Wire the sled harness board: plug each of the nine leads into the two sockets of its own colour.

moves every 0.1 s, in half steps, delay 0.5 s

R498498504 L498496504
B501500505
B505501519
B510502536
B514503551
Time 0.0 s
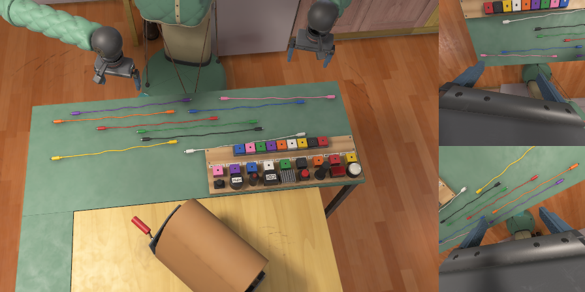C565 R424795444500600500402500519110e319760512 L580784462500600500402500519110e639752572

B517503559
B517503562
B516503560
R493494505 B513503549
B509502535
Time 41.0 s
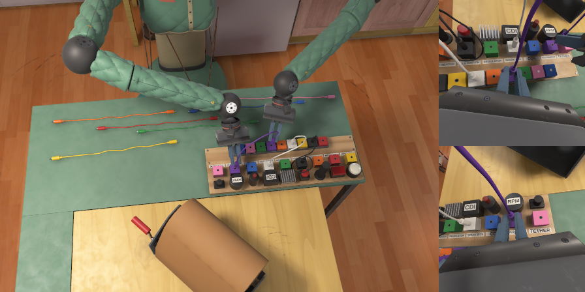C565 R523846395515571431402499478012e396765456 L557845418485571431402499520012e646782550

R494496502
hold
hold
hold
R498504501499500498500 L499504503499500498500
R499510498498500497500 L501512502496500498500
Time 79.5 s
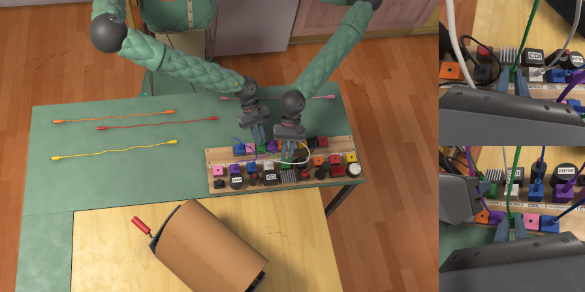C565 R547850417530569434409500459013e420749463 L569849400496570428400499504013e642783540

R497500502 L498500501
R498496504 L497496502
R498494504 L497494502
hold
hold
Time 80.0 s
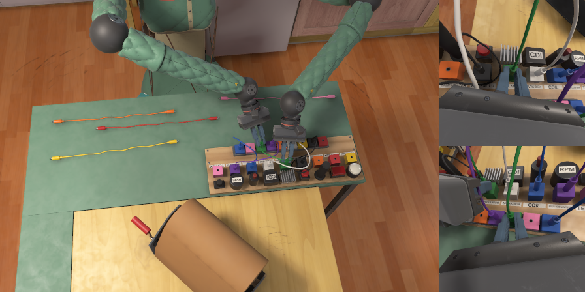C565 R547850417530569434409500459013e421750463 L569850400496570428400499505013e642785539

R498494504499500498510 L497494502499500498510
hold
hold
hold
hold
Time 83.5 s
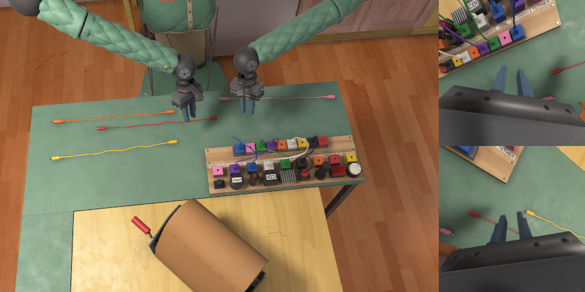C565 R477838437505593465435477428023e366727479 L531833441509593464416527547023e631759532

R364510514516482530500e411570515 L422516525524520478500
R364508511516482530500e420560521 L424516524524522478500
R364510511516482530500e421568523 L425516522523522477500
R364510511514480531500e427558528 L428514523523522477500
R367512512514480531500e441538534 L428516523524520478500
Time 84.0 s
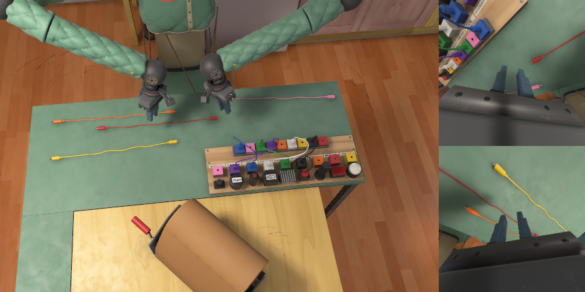C565 R441841440485597479456474414023e340736485 L511838447524595482433530568023e610749511

R367510512516482530500e450522537 L428516523524520478500
R369510511516482530500e454516539 L430514522524522478500
R370510509514482531500e449534538 L430514522524522478500
R375510509513482530500e443560537 L432516521522520480500
R385510506514484527500e450548537 L438512516519518482500
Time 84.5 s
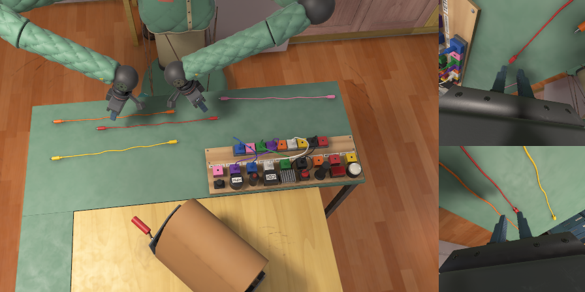C565 R405845443463592488479479405023e316752493 L491843452542591496455524586023e582745492

R398510507512486524500 L445510516517516483500e396506477
R415506508509488523500 L455508516516514484500e397488488
R429502506508490519500 L462504512512512489500e411492491
R447502505506492513500 L472504509509508492500
R465500502504494509500e484530511 L483502507507506495500
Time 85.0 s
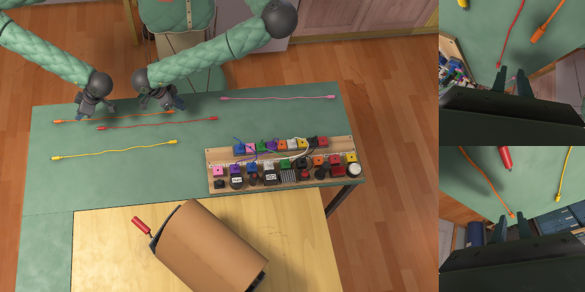C565 R370848446443582493499491400023e299761507 L471848458559580506476511596023e553748479

R481498501e486534505 L491502504505504497500
R490498502501498504500e491526501 L494500502
Re499512496
hold
hold
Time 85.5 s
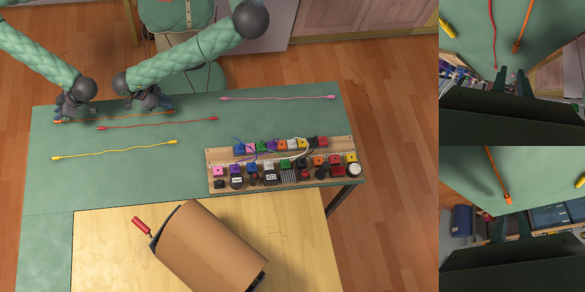C565 R351851447432573493510500400023e291766516 L460850461569572508487501599023e531746476

R501496502
hold
hold
R503496501 L504498502
R506496501 L506498501
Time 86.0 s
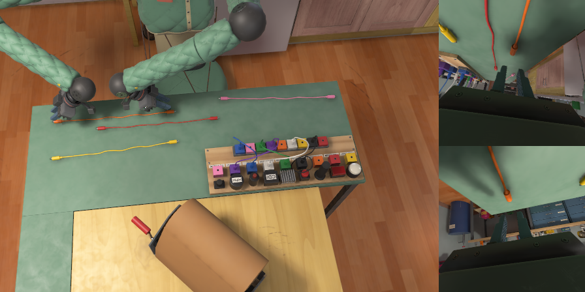C565 R348851447430571493511501401023e288771518 L459850461570571508488500599023e528747476

hold
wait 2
R502508503 L501510502
R502522503 L502524499499502498500
R504538502 L503542498
R504546502497500499500 L502550499e479538483
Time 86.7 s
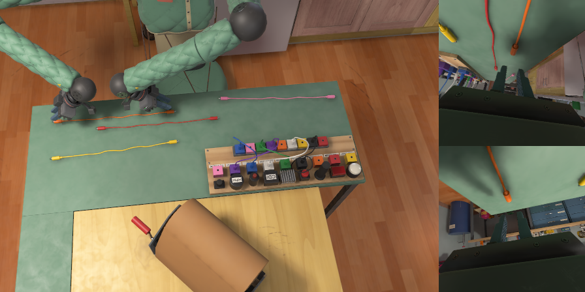C565 R349851447430571493511501401023e288771518 L459851460570571508488500599023e529747476

R502540503 L503542501
R501524504 L501524502
R502510506 L502510503
R502500503
hold
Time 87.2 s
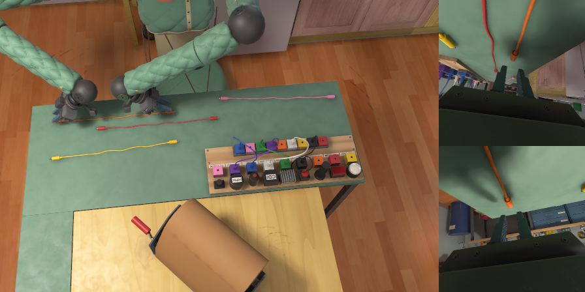C565 R349856447430571493511501401023e289772516 L460856460571570508489500599023e528751474

R501496502500500500477 L501498502500500500477
R501498502
hold
hold
hold
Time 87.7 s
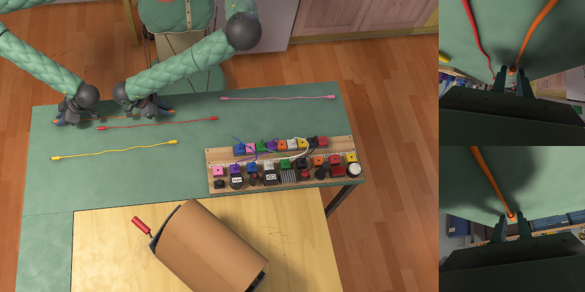C565 R349863448430571492511499401023e289775514 L460863460571570507489500599023e526755472

hold
R503494501 L501492502
R504488502 L501488502
R512476504499502498500 L506478501498498501500
R522466504498502497500 L510468500497496502500
R537456501497504495500e518480480 L519458499493494505500
R552452501495506493500e523472474 L528454498492492506500
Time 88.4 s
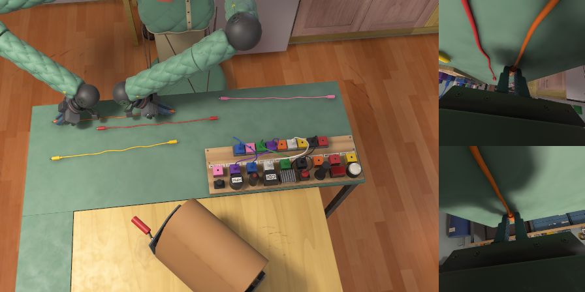C565 R349863447430571492511500401013e290775514 L460863460571570508489500599012e526755472

R569448501495508489500e530474467 L538446495488490508500
R585442500493508486500e535470463 L549442493487486509500
R597440499490510482500e542468459 L559440491484484511500
R609440500489514481500e552466452 L566440491482482513500
R623442498488516479500e560464446 L572442489477480513500e587464542
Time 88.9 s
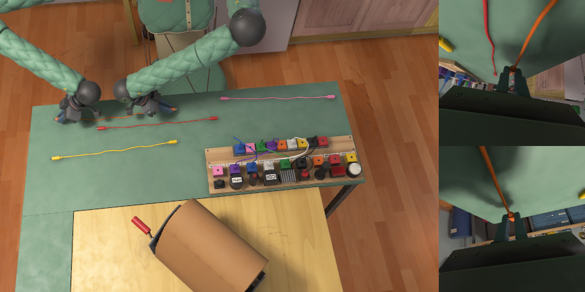C565 R353857447432572492510498400013e291772513 L461857459569572508487502599012e530750474

R627446497488514479500e563466444 L579446487477478513500e590468545
R627452497488514476500e565470446 L579452487479478515500e592476546
R630456498487516475500e566474447 L580454489477478516500
R631456497487516475500e573474447 L583456486476478514500
R631460497487516477500e574476449 L581458487476478514500
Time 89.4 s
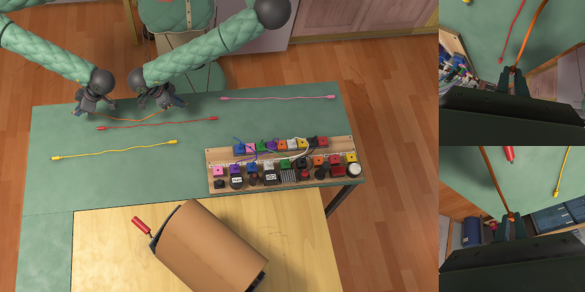C565 R376843447441580492499490401013e300762504 L475842457561579506473514595012e550739483

R636462496486516476500e578478448 L583460486476478514500
R637464495486516476500e581482449 L585464485474478515500
R633468495487516475500e580486454 L585468485476478514500
R634472497487516475500e585488454 L583470484476478514500
R637472495486516476500e589488456 L585472485475478517500
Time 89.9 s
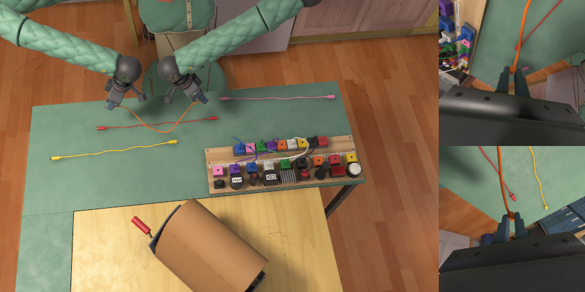C565 R411830445458590489482480404013e318753491 L496830453549587499452528583012e576731498

R637474495486516476500e592490458 L586474484475478517500
R637478495485516474500e594496460 L587478486474476515500
R636480493485516474500e593498462 L586480484474476515500
R634484493485516474500e595500466 L583482484474478515500
R636486493485516474500e602502468 L585484482474478515500
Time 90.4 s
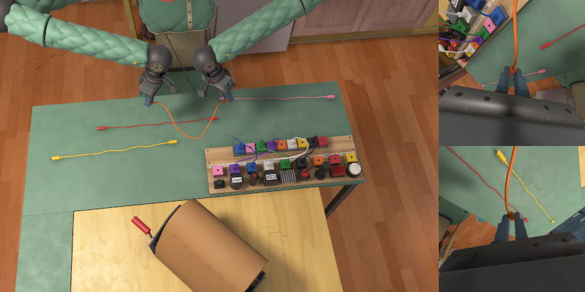C565 R447821444476596483463475411013e339746479 L519821448538592488432536564012e601731516

R638486492485516474500e604504472 L585486482474476515500
R636488493485516474500e604506474 L583488484474476515500e564570550
R635490492485516474500e606508478 L583490484474476515500e565586548
R635494492485516474500e611512481 L587494481474476515500
R631498489485516474500e609518485 L584498478474478515500
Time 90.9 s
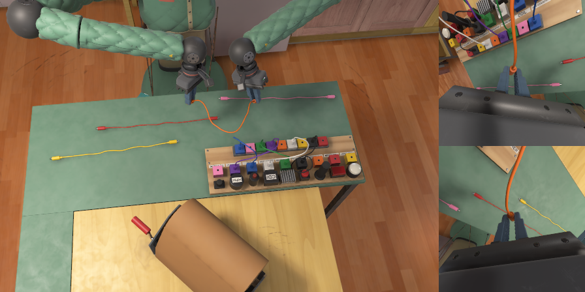C565 R485816442494596473444474421013e364742471 L542816443527592473415536539012e623739536

R629502486483516473500e610522487 L584502474474476515500
R617512480485516474500e604528489 L579514467476476514500
R608526474485516474500e600536489 L576526455476478514500
R593540465486514476500e589546487 L569538445476480514500
R578548461485512479500 L562546438477480513500
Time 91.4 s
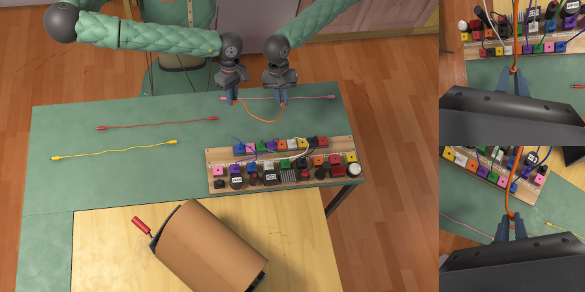C565 R522814440510591460427479434013e392741466 L566814438521588458405528511012e640756553

R560556456486512480500 L551556433479482512500
R545562456489512484500 L541562433482484510500
R528562459491508487500e544560486 L530560438486488507500
R517558464492506488500e534554489 L521556446487492506500e488516455
R507550471494506492500e524550488 L514548456492494506500
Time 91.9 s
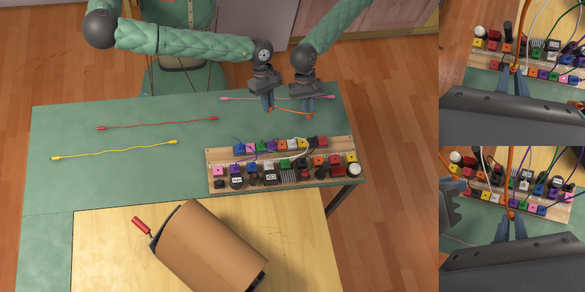C565 R554820434523582447415490448012e417746464 L587820427519580443402514486012e648769562

R504540481497504495500 L508538465495496503500
R500530486496502498500 L504528478496496501500
R498522490 L501520487
R498512497499500498500 L500510493498498501500
R497504499 L499504498
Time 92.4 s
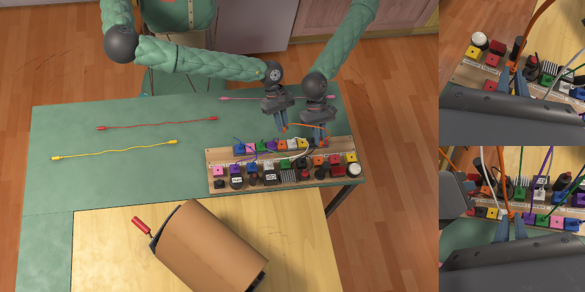C565 R566837423529573438410499457013e429759461 L599837410521573435404501471012e647776556

hold
hold
hold
hold
L497496502
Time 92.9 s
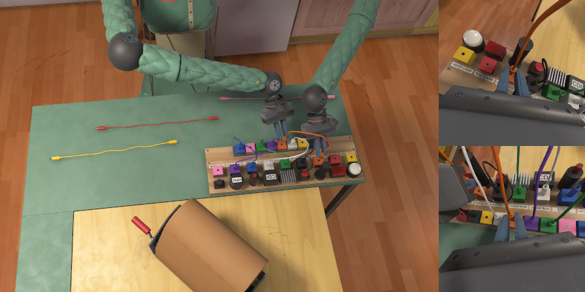C565 R567845420529571436409500459013e431765459 L601845403521571433405498468012e646778550

R495496503 L494494502
hold
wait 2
R497504502499500498500 L497502502
R497512502498500497500 L496510501497500499500
R496514501e512520496 L496512501
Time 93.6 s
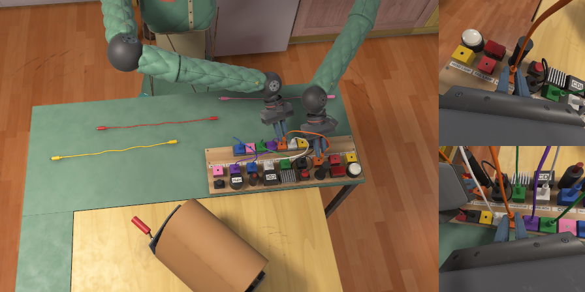C565 R567845420529571436409500458013e430765459 L600845403521571433405498468012e646778550

R498514501 L498512501499500498500
R498516501 L498514501
R500520500 L500520500e498520487
R501522497 L500524500e497530482
R501526497 L501528497e499530484
R501520497 L501528497
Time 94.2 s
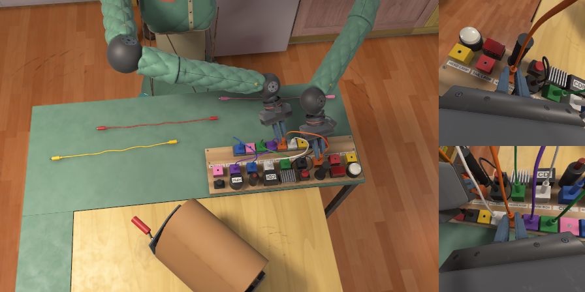C565 R567848420530570435409501459013e430767458 L600848403521570432405498468012e646779550

L501520497
R500514500 L500514500
R500508500 L500508500
R498502501 L498500501
R497496502 L497496502
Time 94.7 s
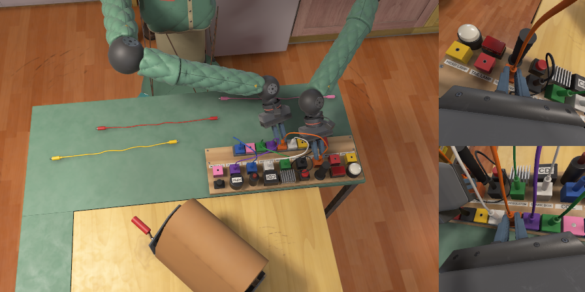C565 R567851419531569434409501459013e431769458 L600851403522569431405499468012e646783549

L497494502
R498494504
hold
hold
R498494504499500498511 L497494502500500500511
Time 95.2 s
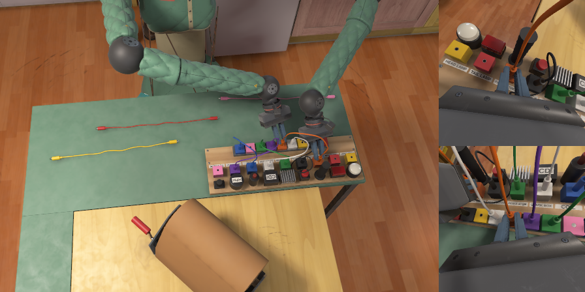C565 R567851419530569435409501459012e431769458 L600851403522570432405499468012e646783549

hold
hold
R497496502
hold
hold
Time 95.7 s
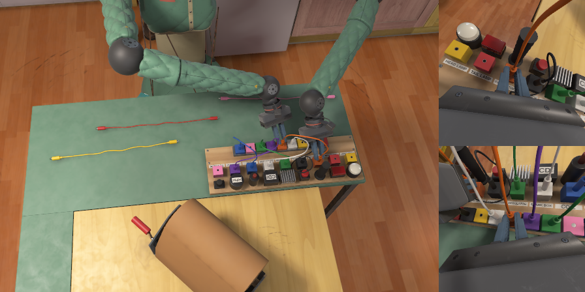C565 R567851419530570435409501459012e430769458 L600851403522570432405499468012e646783550

hold
hold
R496494505 L499494506
R496490508 L497490509
R495482513e509498503 L493480517
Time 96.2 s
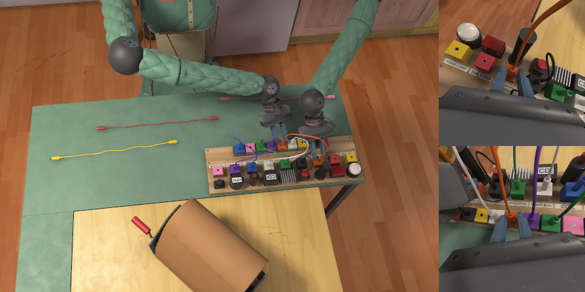C565 R567850420531570435409501459023e430769458 L600850403522570432405499468023e646783550

R491476518e505492504 L489470527
R490466524e502490503 L486458539
R487460526e498486504 L483450549
R480454531502498503500e493480505 L473442560503504498500
R470454533505496507500e483476504 L465440566507506495500
R453456530506494508500e469470504 L456440567510508493500
